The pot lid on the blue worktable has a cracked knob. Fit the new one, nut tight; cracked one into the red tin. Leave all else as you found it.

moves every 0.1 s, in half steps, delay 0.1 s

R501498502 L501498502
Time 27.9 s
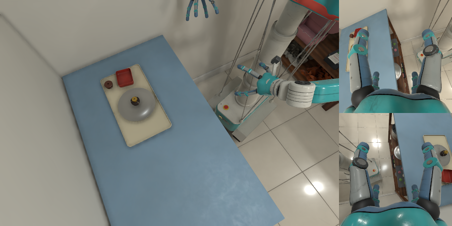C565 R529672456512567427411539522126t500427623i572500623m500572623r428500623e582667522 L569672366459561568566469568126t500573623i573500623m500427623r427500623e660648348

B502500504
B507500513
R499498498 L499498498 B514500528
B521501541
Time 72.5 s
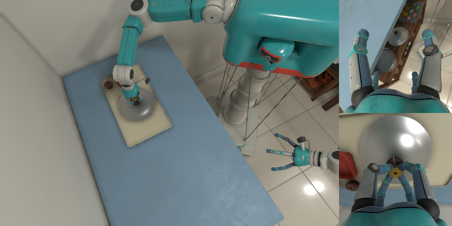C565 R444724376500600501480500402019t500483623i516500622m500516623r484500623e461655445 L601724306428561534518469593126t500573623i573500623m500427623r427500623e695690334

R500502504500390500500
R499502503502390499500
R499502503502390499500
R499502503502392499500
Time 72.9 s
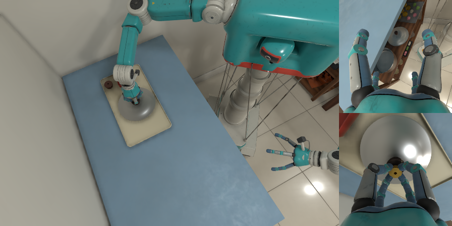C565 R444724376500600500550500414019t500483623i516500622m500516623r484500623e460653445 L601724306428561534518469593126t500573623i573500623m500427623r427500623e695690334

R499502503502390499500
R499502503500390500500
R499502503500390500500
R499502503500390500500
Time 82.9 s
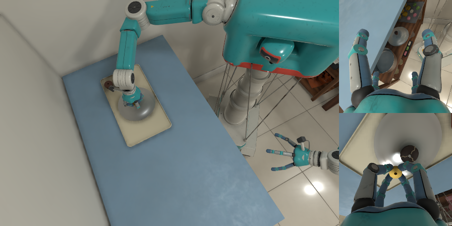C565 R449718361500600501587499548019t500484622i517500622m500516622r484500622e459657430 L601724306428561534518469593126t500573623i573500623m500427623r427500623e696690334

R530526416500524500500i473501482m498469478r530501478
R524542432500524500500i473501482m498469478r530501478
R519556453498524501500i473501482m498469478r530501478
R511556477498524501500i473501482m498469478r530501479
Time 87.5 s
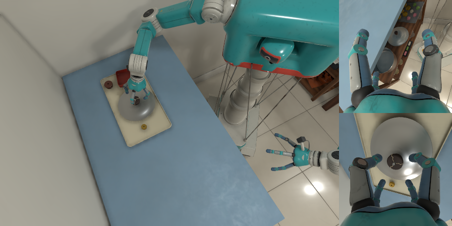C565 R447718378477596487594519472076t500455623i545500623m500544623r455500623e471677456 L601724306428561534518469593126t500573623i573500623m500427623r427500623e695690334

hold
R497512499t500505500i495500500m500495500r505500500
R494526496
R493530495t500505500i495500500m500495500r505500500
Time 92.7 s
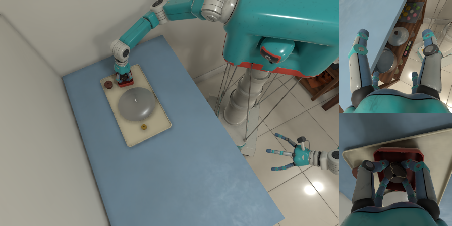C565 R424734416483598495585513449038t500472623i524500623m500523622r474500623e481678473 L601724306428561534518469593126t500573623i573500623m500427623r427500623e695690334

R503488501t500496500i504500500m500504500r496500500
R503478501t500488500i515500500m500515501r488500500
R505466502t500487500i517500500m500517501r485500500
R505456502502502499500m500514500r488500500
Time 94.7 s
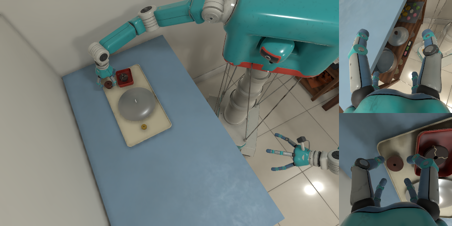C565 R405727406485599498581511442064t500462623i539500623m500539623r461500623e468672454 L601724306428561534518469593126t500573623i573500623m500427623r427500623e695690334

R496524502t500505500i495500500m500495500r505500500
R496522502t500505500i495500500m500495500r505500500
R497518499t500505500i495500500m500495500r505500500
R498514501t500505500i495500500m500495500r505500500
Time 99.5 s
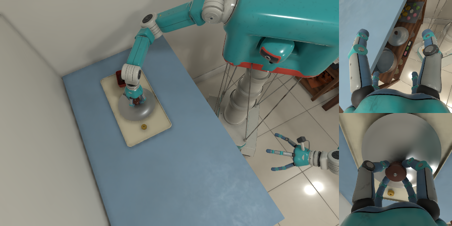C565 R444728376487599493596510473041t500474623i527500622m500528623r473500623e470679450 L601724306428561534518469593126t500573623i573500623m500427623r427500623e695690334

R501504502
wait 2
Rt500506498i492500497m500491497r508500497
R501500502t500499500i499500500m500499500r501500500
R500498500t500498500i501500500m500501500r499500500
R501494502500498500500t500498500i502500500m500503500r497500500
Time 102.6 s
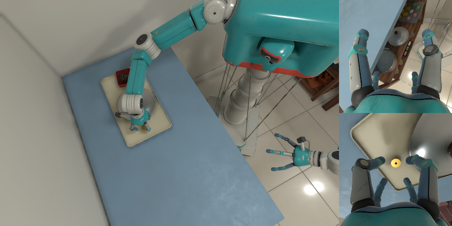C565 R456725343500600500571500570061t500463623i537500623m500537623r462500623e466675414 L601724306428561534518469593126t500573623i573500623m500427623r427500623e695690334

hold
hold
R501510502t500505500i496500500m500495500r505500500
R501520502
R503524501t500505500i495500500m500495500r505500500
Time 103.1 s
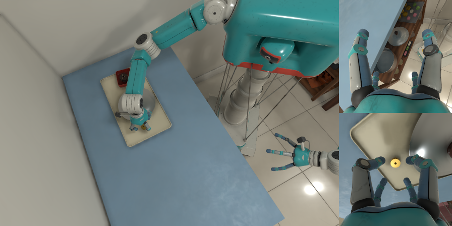C565 R456726343500600500571500570060t500464623i537500623m500536623r463500623e467675415 L601724306428561534518469593126t500573623i573500623m500427623r427500623e695690334

R503522501t500505500i496500500m500494500r505500500
R503520501t500505500i496500500m500494500r505500500
R501518502t500505500i496500500m500494500r505500500
R500516500t500505500i496500500m500494500r505500500e508514498
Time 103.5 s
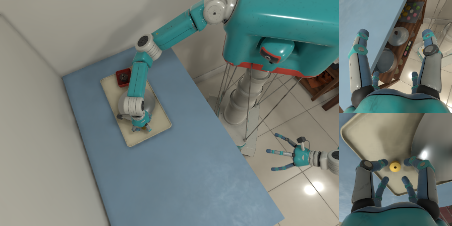C565 R456732343500600500571500570044t500471623i531500623m500529623r470500623e468678415 L601724306428561534518469593126t500573623i573500623m500427623r427500623e695690334

R500512500t500505500i496500500m500494500r505500500
R501510502t500505500i496500500m500494499r505500500
R501508502t500505500i496500500m500494499r505500500
R501506502t500505500i496500500m500495500r505500500
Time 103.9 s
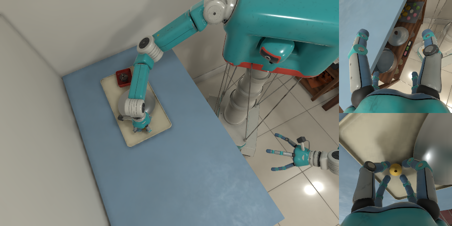C565 R456735343500600500571500570033t500477623i527500623m500523623r475500623e469679414 L601724306428561534518469593126t500573623i573500623m500427623r427500623e695690334

Rt500505500i496500500m500496500r505500500
R499500503t500505500i496500500m500496500r505500500
R499500503t500499500i496500500m500499500r505500500
R501502502i496500500r505500500
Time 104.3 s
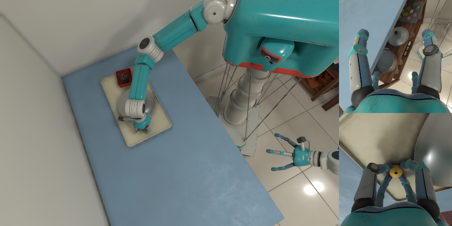C565 R456736343500600500571500570024t500482624i523500623m500519623r480500623e469680414 L601724306428561534518469593126t500573623i573500623m500427623r427500623e695690334

Ri496500500m500500499r505500500
R501498502t500504499i497500499m500495498r504500498
R499494503t500510496i489500495m500487494r511500494
R498486501t500514494i482500491m500481491r518500490
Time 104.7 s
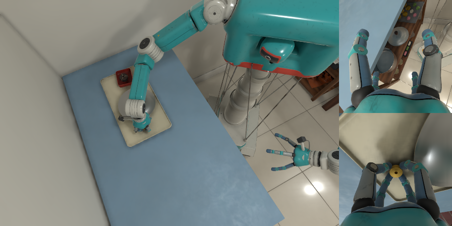C565 R456736343500600500571500570025t500481623i521500623m500519623r483500624e469680414 L601724306428561534518469593126t500573623i573500623m500427623r427500623e695690334

R500470500500498500500t500514493i480500489m500480489r519500489
R499444503500492500500m500481490r517500491
R498422510500484500500
R492416524500482500500i481500490
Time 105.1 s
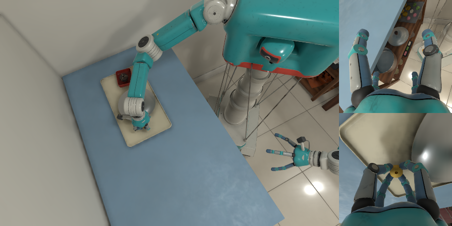C565 R456730343500600500569500572020t500483623i520500623m500516622r486500622e468677415 L601724306428561534518469593126t500573623i573500623m500427623r427500623e695690334

R487424542500482500500
R481448561500480500500
R475468575500480500500
R471484581502482499500
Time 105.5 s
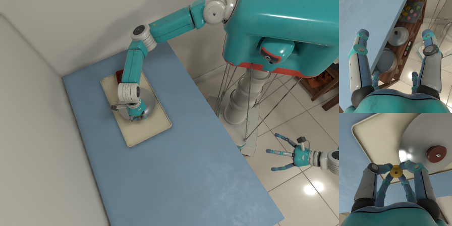C565 R453715352500600500558500581020t500483623i520500623m500516622r486500622e463668424 L601724306428561534518469593126t500573623i573500623m500427623r427500623e695690334

R472494583502482499500e497476575
R472500583499480498500
R474500578500482500500
R484498548500490500500
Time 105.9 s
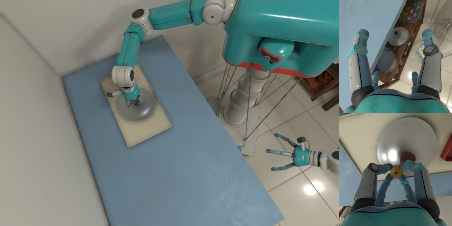C565 R446714370500600500546500589020t500483623i520500623m500516622r486500622e462662441 L601724306428561534518469593126t500573623i573500623m500427623r427500623e695690334

R495498516500496500500
hold
hold
R503514501t500515492i478500488m501479488r518500490
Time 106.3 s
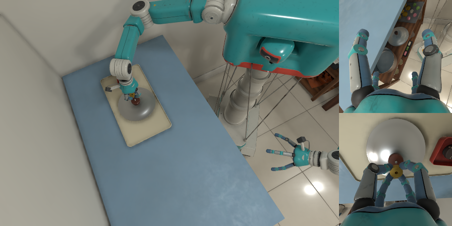C565 R444714376500600500541500591020t500483623i520500623m500516622r486500622e462659446 L601724306428561534518469593126t500573623i573500623m500427623r427500623e695690334

R504528503t500516491i476500487m501477487r519500489
R503530501m501477486
R501524502i476500486m501477486
R503516501m501477486
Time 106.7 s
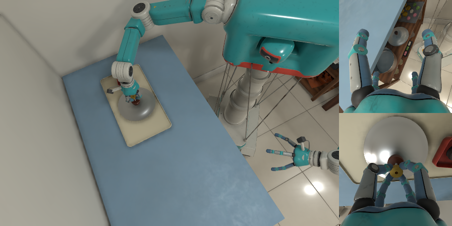C565 R445719376500600500541500591020t500483622i520500623m500516622r486500622e463662446 L601724306428561534518469593126t500573623i573500623m500427623r427500623e695690334

R501510502m501477487
R500506500m502477486
R500506500m502477486
R500506500m502477486
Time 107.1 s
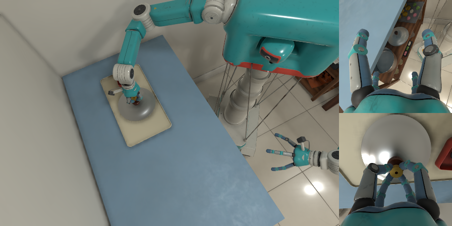C565 R445723376500600500541500591020t500483622i520500623m500516622r486500622e463664446 L601724306428561534518469593126t500573623i573500623m500427623r427500623e695690334

R501504502500502500500m502477486
R501502502500516500500i476500487m502477487
R499502503500536500500m502477486
R499502503500568500500m502477486
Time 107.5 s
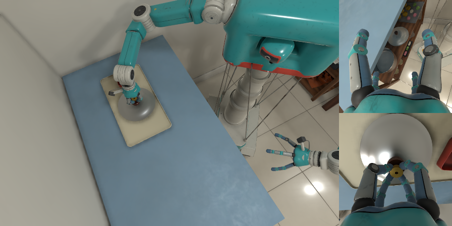C565 R445724376500600500546500589019t500484622i520500623m500516622r486500622e463664446 L601724306428561534518469593126t500573623i573500623m500427623r427500623e695690334

R499502503500594500500m502477486
R499502503500604500500m502477487r518501490e509528496
R499502503500606500500i476501487m502477487r518501490
R499502503500608500500i476501487m503477486r518501490
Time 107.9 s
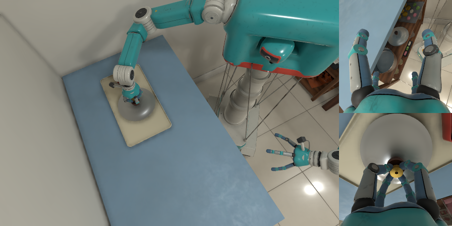C565 R444724375500600500589500545019t500484622i520500623m500516622r486500622e464668445 L601724306428561534518469593126t500573623i573500623m500427623r427500623e695690334

R500502504500608500500i476501487m503477486r518501490
R500502504500608500500i476501487m503477486r518501490
R500502504500608500500i476501487m503477486r518501490e513534496
R500502504499608498500t501516491i476501487m503477486r518501490
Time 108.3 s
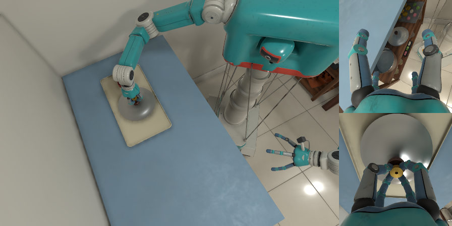C565 R444724375500600500594500467019t500484622i520500623m500516622r486500622e466673445 L601724306428561534518469593126t500573623i573500623m500427623r427500623e695690334

R502502504500606500500t501516491i476501487m503477486r518501490
R502502504500606500500t501516491i476501487m503477486r518501490e508514498
R502502504500608500500t501516491i476501487m503477486r518501490
R502502504500608500500t501516491i476501487m503477486r518501490e502504504
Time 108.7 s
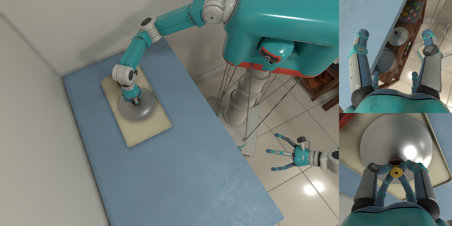C565 R444724376500600500532500405019t500484622i520500623m500516622r486500622e469680443 L601723306428561534518469593126t500573623i573500623m500427623r427500623e695690334

R504502503500606500500t501516491i476501487m504477486r517501490
R504502503500608500500t501516491i476501487m504477486r517501490e502500504
R504502503500608500500t501516491i476501487m504477486r517501490e500498504
R502502504500608500500t501516491i476501487m504477486r517501490e500498504
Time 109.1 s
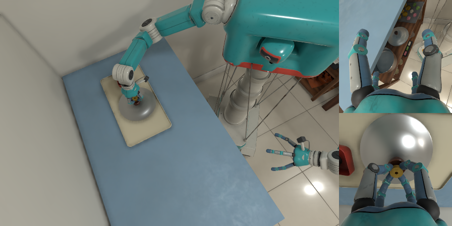C565 R444724376500600500463500407019t500484622i520500623m500516622r486500622e469680444 L601723306428561534518469593126t500573623i573500623m500427623r427500623e695690334

R503502501500608500500t501516491i476501486m504477486r517501490e503504501
R503502501501608502500t501516491i476501487m504477486r517501491e501500502
R502502499501606502500t501516491i476501487m504477486r517501491e502504499
R502502499500606500500t501516491i476501487m504477486r517501491e502504499
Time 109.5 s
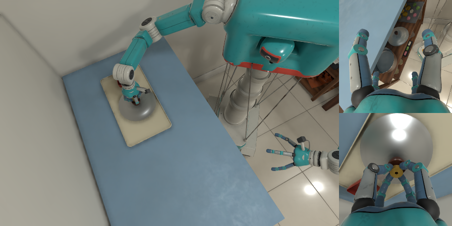C565 R444724377500600500407500463019t500484622i520500622m500516622r486500622e469679444 L601724306428561534518469593126t500573623i573500623m500427623r427500623e695690334

R502502499498608501500t501516491i476501487m504477486r517501491e500500500
R502502499500608500500t501516491i476501487m504477486r517501491e502502499
R502502499500608500500t501516491i476501487m504477486r517501491e501502497
R499502498501608502500t501516491i476501487m504477486r517501491e501504497
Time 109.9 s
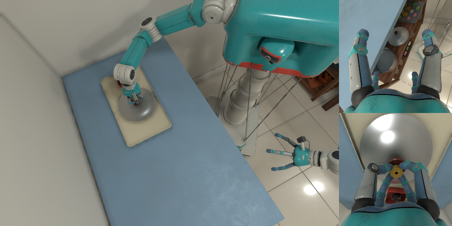C565 R445724377500600500409500541019t500484622i520500622m500516622r486500622e469680444 L601723306428561534518469593126t500573623i573500623m500427623r427500623e695690334

R499502498501608502500t501516491i476501487m504477486r517501491
R499502498500606500500t501516491i476501487m504477486r516501491
R499502498500600500500t501516491i476501487m504477486r516501491
R500502500500564500500t501516491i476501487m504477486r516501491
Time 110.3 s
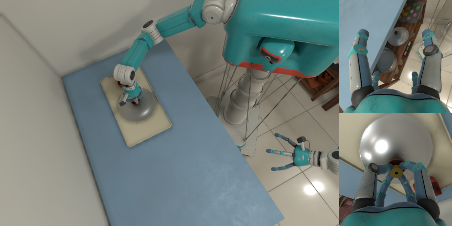C565 R445724376500600500466500594019t500484622i520500622m500516622r486500622e471683442 L601724306428561534518469593126t500573623i573500623m500427623r427500623e695690334

Rt501516491i476501487m504477486r516501491
Rt501515492i476501487m504477486r516501492
Rt501516492i476501487m504477486r516501492
Rt501512494i481501491m502482490r512501494
Rt500504498i493500497m501493497r504500498
R499500503t500499500i501500500m500501500r499500500
R499498503t500498500i502500500m500502500r498500500
R499498503500494500500t500497500i503500500m500503500r497500500
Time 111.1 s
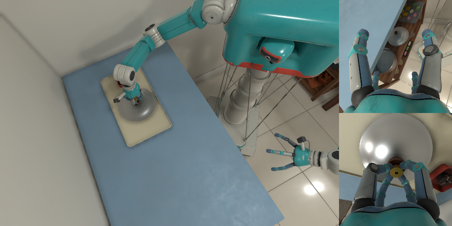C565 R445724376500600500494500600022t500482623i522500623m500517622r485500623e472686441 L601724306428561534518469593126t500573623i573500623m500427623r427500623e695690334

R498496501500456500500t500496500i503500500m500504500r496500500
R498494501500414500500t500493500i506500500m500507500r490500500
R501494502500396500500i503500500
R501494502500392500500
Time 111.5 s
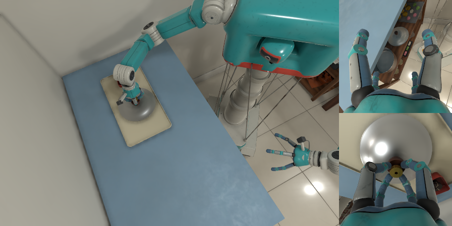C565 R445724376500600500462500592031t500477623i525500623m500522622r480500623e471683442 L601724306428561534518469593126t500573623i573500623m500427623r427500623e695690334

R499494503500392500500
R499494503499394498500m500502501
R500494500499394498500
R500494500500392500500
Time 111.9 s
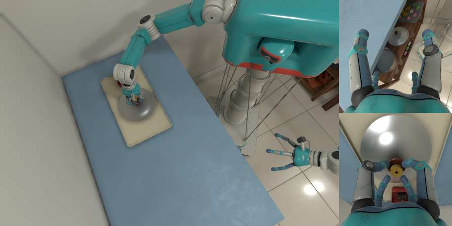C565 R445723376500600500407500536039t500474623i527500623m500526623r474500623e467676445 L601724306428561534518469593126t500573623i573500623m500427623r427500623e695690334

R501496502502392499500
R501496502502394499500
R498496501499394498500
R499498503499392498500
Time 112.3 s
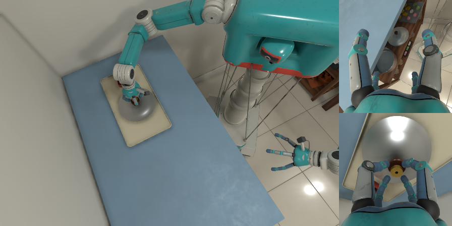C565 R445722376500600500410500457040t500474623i527500623m500527623r474500623e465669446 L601724306428561534518469593126t500573623i573500623m500427623r427500623e695690334

R501498502500392500500
R500496500500392500500
R500496500500392500500
R500498500499394498500
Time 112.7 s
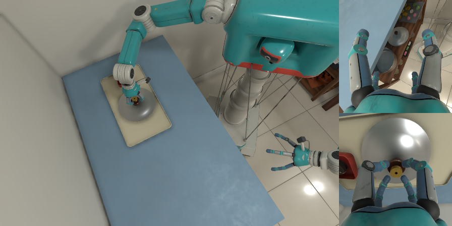C565 R444722376500600500480500402040t500474623i527500623m500527623r474500623e463663446 L601724306428561534518469593126t500573623i573500623m500427623r427500623e695690334

R501498502500394500500
R501498502500394500500
R501496502502392499500
R500496500500392500500
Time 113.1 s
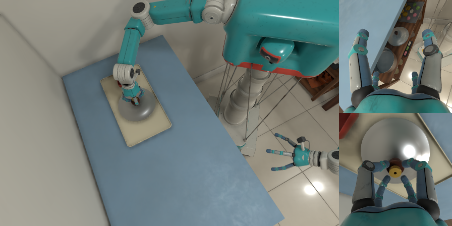C565 R445722376500600500548500412040t500474623i527500623m500527623r474500623e462660446 L601724306428561534518469593126t500573623i573500623m500427623r427500623e695690334

R500498500500392500500
R501498502500392500500
R498496501500394500500
R501498502502394499500
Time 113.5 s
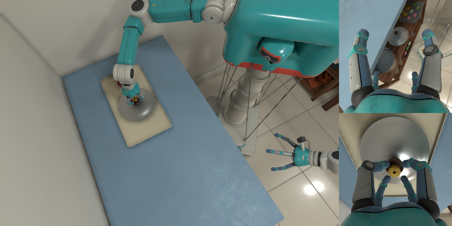C565 R445722376500600500599500485040t500474623i527500623m500527623r474500623e461656446 L601724306428561534518469593126t500573623i573500623m500427623r427500623e695690334

R501498502501392497500
R500498500499392498500
R501498502500392500500
R501496502500400500500
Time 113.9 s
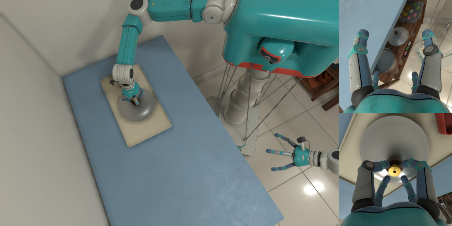C565 R445722376500600500585499553040t500474623i527500623m500527623r474500623e461654445 L601724306428561534518469593126t500573623i573500623m500427623r427500623e695690334

R500496500500438500500
hold
hold
R499498503500500500500
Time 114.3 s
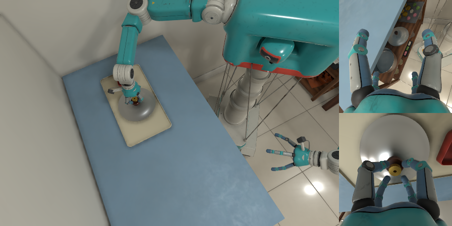C565 R445722376500600501551499586040t500474623i527500623m500527623r474500623e460653445 L601724306428561534518469593126t500573623i573500623m500427623r427500623e695690334

hold
hold
Rt500503501i497500501m500495500r503500501
R500498500t500504501i496500501r504500501
R502500499498500501500t500504500i495500500m500494500r504500500
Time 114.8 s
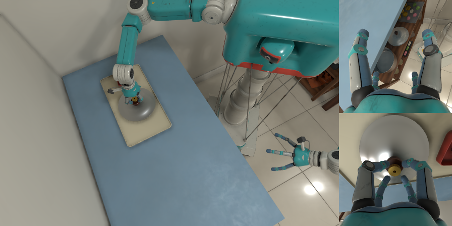C565 R444722376500600501551499586037t500475623i526500623m500525623r475500623e460653445 L601724306428561534518469593126t500573623i573500623m500427623r427500623e695690334

Rt500506500i494500500m500494500r506500500
R501500502t500506500i494500500m500494500r506500500
Rt500505500i494500500m500494500r505500500
R501500502t500500499i494500500m500494500r506500500
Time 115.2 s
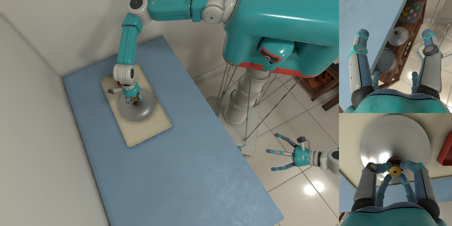C565 R445723376499600500551500586025t500481624i521500624m500519624r480500624e461653445 L601724306428561534518469593126t500573623i573500623m500427623r427500623e695690334

R501502502m500498499r506500499
R501502502499506498500t500506498i494500497m500494497r505500497
R501502502499518498500t500513495i485500491m500485492r514500492
R501504502500552500500t500518492i476500486m500477487r522500487
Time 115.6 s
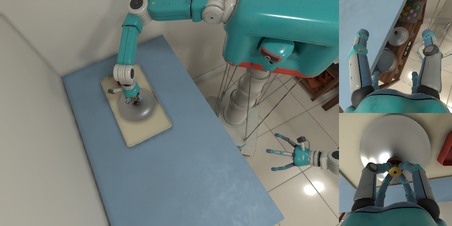C565 R445723376500600500552500585022t500481623i518500624m500516624r483500624e461653445 L601724306428561534518469593126t500573623i573500623m500427623r427500623e695690334

R501504502500586500500t500518490i475500485m500476485r523500486
R501504502500602500500
R501504502500608500500
R501504502500608500500t500517491
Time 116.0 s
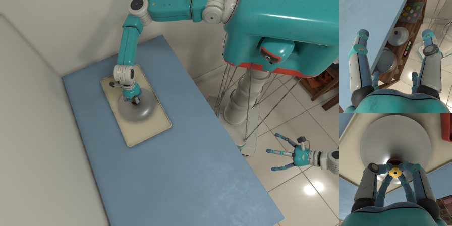C565 R445723376500600499589500546019t500483623i517500623m500515623r484500622e461655445 L601724306428561534518469593126t500573623i573500623m500427623r427500623e695690334

R501504502500606500500
R502504504500606500500
R502504504500608500500e505524502
R502504504502608499500
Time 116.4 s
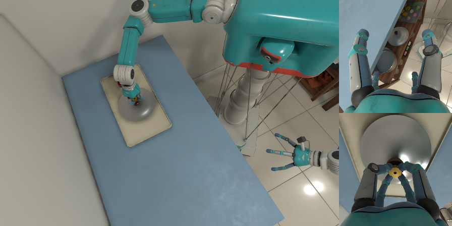C565 R445723376499600499595500468019t500483623i517500623m500515623r484500622e461657446 L601724306428561534518469593126t500573623i573500623m500427623r427500623e695690334

R502504504502606499500
R502504504500608500500
R502504504500608500500
R502504504500606500500
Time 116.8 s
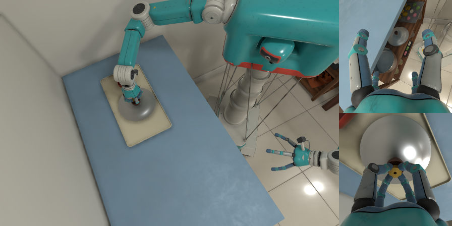C565 R445724376499600500542500409019t500483623i516500623m500515623r484500622e462662446 L601724306428561534518469593126t500573623i573500623m500427623r427500623e695690334

R502504504500606500500
R502504504500608500500
R502506504500608500500
R502504504500608500500
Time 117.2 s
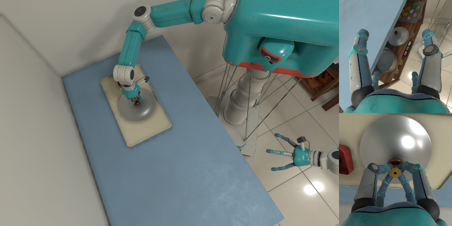C565 R444724376500600500464500407019t500483623i516500623m500515623r484500622e464666445 L601724306428561534518469593126t500573623i573500623m500427623r427500623e695690334

R502504504500608500500
R502506504500608500500
R504506503500606500500
R503504501500606500500
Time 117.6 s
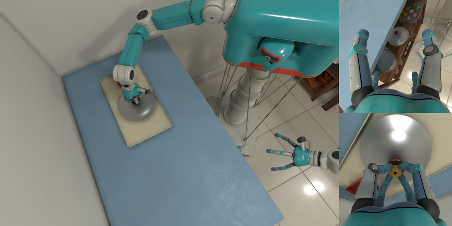C565 R444724376500600500408500462019t500483623i516500623m500515623r484500622e465671445 L601724306428561534518469593126t500573623i573500623m500427623r427500623e695690334

R503504501500606500500
R503506501500606500500
R503506501500606500500
R503506501500608500500e512522496
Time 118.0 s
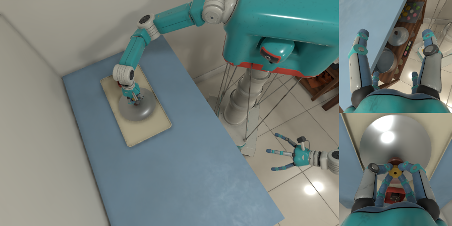C565 R444724376500600500408500539019t500483623i516500623m500516623r484500622e468677444 L601724306428561534518469593126t500573623i573500623m500427623r427500623e695690334

R503506501500608500500
R502506499500608500500e513524494
R502506499500600500500
R502506499500562500500
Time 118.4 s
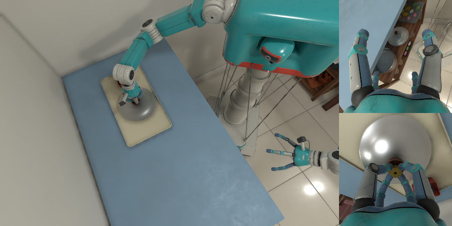C565 R445724376500600500464500593019t500483623i516500623m500516623r484500622e470681443 L601724306428561534518469593126t500573623i573500623m500427623r427500623e695690334

R500506500500522500500
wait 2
R500504500t500509496i487499494m500487494r512499494
R500502500t500499500i499500500m500499500r501500500
Rt500498500i501500500m500501500r499500500
